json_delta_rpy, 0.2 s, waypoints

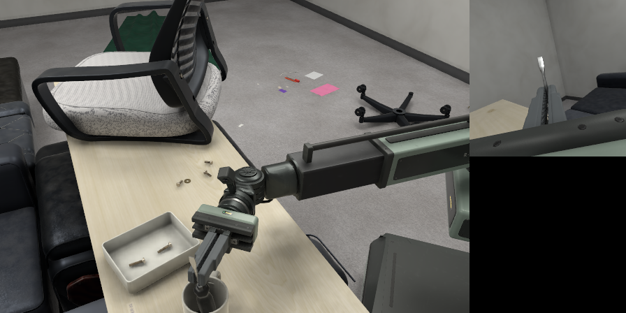R 588 687 168, -2 100 8, 100 2 0, 5. Camera 384 1069 693, 29 -77 -57, -94 -35 0

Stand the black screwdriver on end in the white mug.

{"arm": {"position": {"x": -0.9, "y": -0.3, "z": -10.4}, "rotation": {"roll": 0.7, "pitch": 0.0, "yaw": 0.0}, "grip": 0.00}}
